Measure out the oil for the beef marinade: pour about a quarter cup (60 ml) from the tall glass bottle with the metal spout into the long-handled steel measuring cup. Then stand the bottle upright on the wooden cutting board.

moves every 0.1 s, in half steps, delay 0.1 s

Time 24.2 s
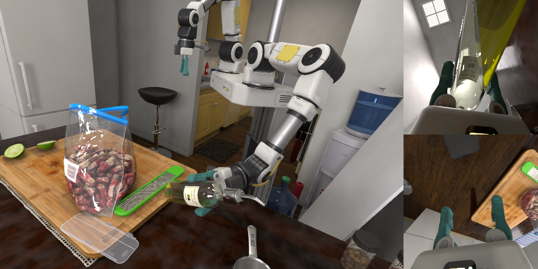C523 R485529475500600500523500403072e524438531 L503575343417507445534585459060e579503394

L459466565468516499500e493500497
L457466569466520499500e492502498
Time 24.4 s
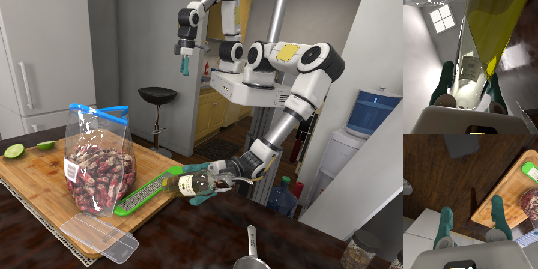C523 R485529475500600500523500403072e524438531 L500572349415502448533579449060e578503393

L456466570466520499500
L456468570466522499500
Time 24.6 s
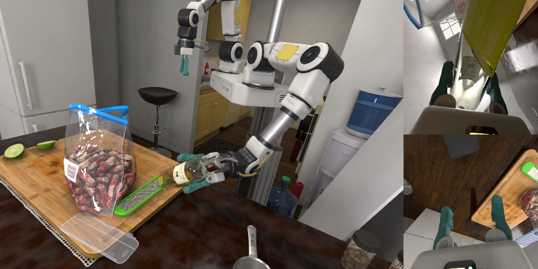C523 R485529475500600500523500403072e524438531 L495570356412497454530572438060e578503393

L457472572467522498500
L455476573466524496500
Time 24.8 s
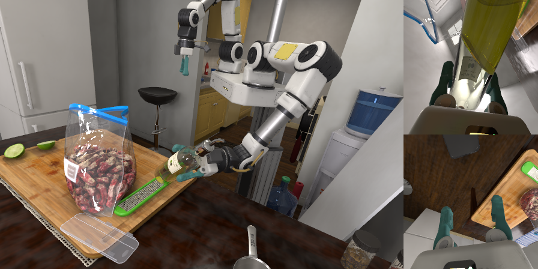C523 R485529475500600500523500403072e524438531 L491567362408492461526564428060e576502393

L457478572468524495500
L457482572469526497500e471494496
